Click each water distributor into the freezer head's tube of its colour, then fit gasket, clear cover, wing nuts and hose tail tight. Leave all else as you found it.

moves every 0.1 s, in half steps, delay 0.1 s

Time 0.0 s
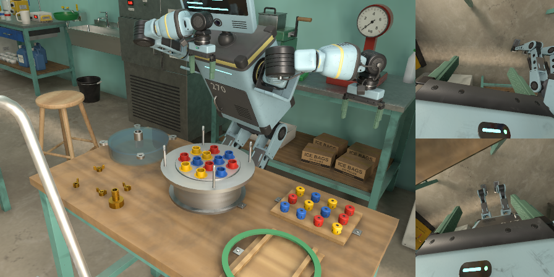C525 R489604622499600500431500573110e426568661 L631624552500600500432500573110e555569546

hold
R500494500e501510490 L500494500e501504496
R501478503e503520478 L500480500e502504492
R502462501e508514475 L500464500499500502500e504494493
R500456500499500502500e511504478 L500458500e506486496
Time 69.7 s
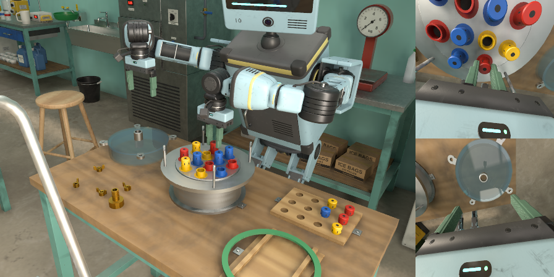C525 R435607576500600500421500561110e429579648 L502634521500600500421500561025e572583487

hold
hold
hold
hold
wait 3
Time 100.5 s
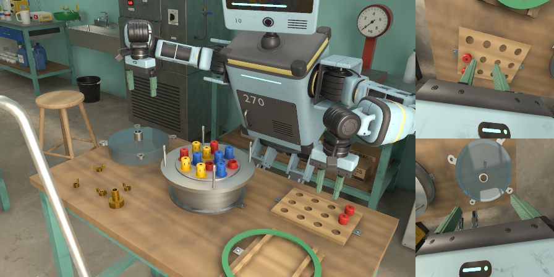C525 R435607576500600500421500561110e429579648 L582642462500600500421500561037e653592488

L555538486
L532538492
L514536496
L505522497
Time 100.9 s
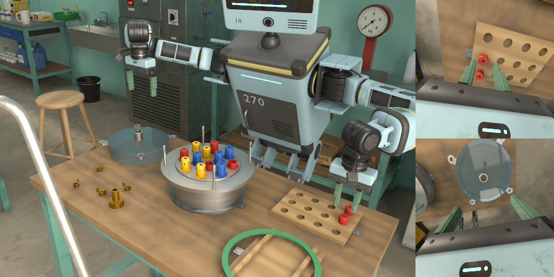C525 R435607576500600500421500561110e429579648 L593651459500600500421499561037e661594494

hold
hold
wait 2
L499516502
L499530502498498499500
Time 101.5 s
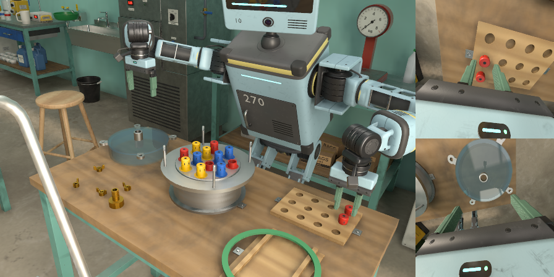C525 R435607576500600500421500561110e429579648 L593652459500600500421500561037e662594495

L500536500e497496497
L501532498500500500500e495496496
L501518498e498502499
hold
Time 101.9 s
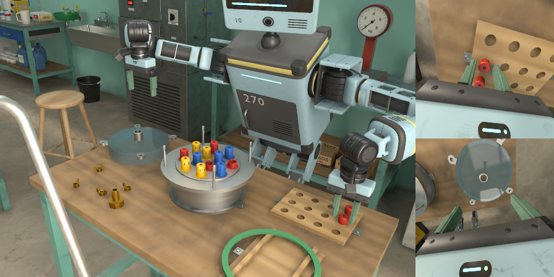C525 R435607576500600500421500561110e429579648 L593659459500600500421500561037e661594494

hold
L500500500500500500478
hold
hold
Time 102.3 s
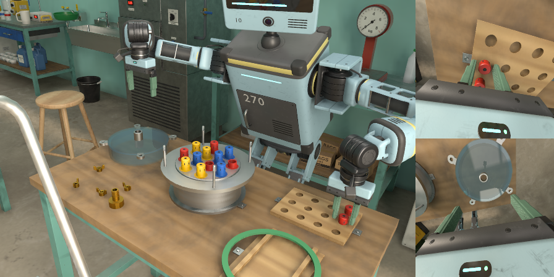C525 R435607576500600500421500561110e429579648 L593660459500600500421500561037e661594494

hold
hold
hold
L499478502
L497456501
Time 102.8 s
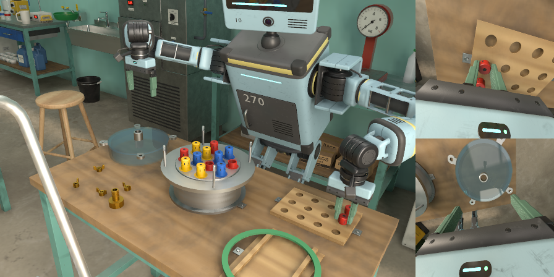C525 R435607576500600500421500561110e429579648 L593660459500600500421500561025e661595494

L486434506
L469424511
L443428519
L424442528
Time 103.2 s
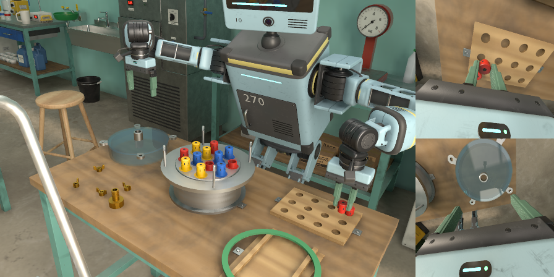C525 R435607576500600500421500561110e429579648 L590647460500600500421500561025e660592493

L414448531
L414448533e432480463
L414448533e429474466
Re499494502 L414448531e426474470
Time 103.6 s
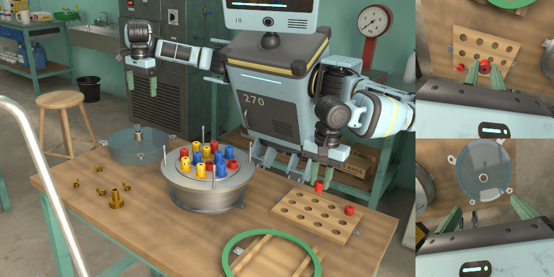C525 R435607576500600500421500561110e429579648 L572635467500600500421500561025e647589485

L414448531e420476474
L412450530e416472479
L412454532e411472484
L410454532e409470489
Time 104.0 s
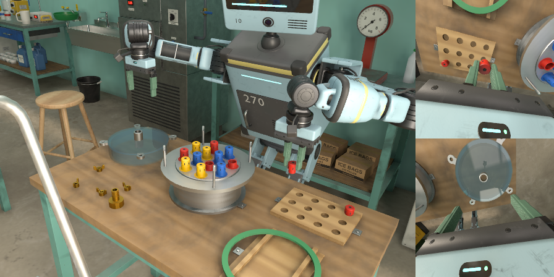C525 R435608576500600500421500561110e429579648 L554624473501600500420501561025e629584479

L409466536e405476494
L405474534e403480500
L400482535e403480506
L400492535
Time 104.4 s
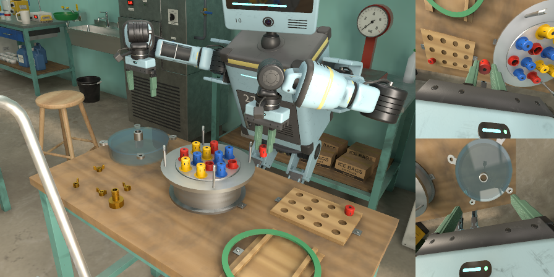C525 R435607576500600500421500561110e429579648 L534616481501600499420501561025e609578478

L402498536
L402502536
L407506533
L417514530
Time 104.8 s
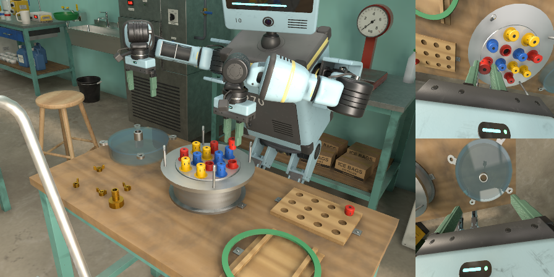C525 R435607576500600500421500561110e429579648 L512615488501600500420501561025e587576482

L441534521
L465550512
L486552504
L497542501
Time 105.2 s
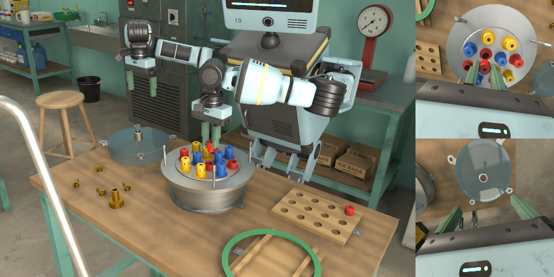C525 R435607576500600500421500561110e429579648 L498621493500600499421501561025e575579486

L500524500
hold
hold
hold
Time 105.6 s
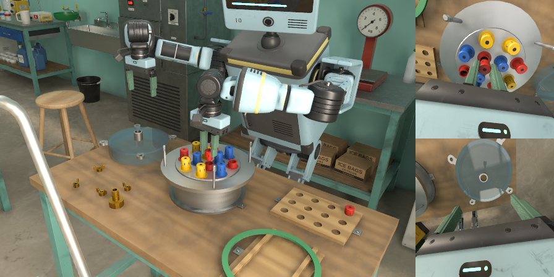C525 R435607576500600500421500561110e429579648 L498627493500600499421500561025e574582486

hold
L502508501502500501500
L502518501
L502524501
L500524500
L500526500
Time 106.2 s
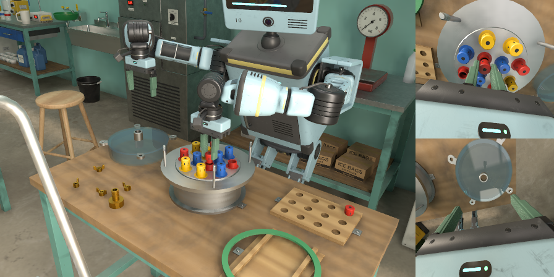C525 R435607576500600500421500561110e429579648 L498630493500600500421500561025e575583485

L500532500
L500532500
L502536501
L502538501
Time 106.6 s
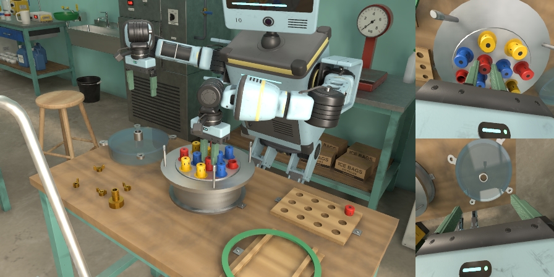C525 R435607577500600500421500561110e429579648 L498634493500600500420500561025e575585485

L502534501
L502518501e498502499
L502500501e497490501
L501496503
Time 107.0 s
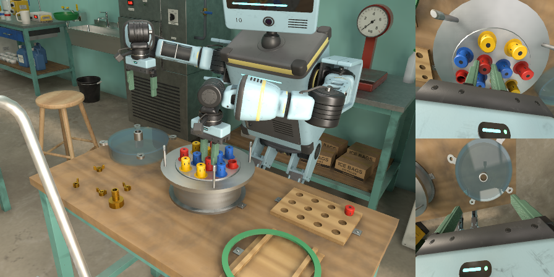C525 R435608577500600500421500561110e429579648 L498634493499600500420499561025e575585485

hold
L501496503503500499500
hold
L502496501503500499512
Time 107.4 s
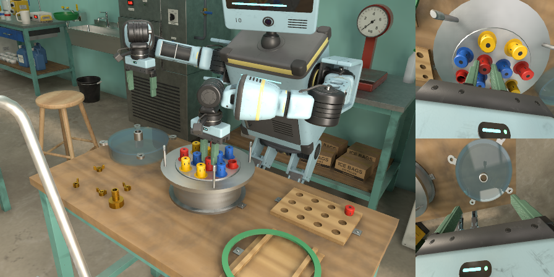C525 R435607576500600500421500561110e429579648 L498634493500600500420500561025e575584485

hold
L500496500
hold
L499498502
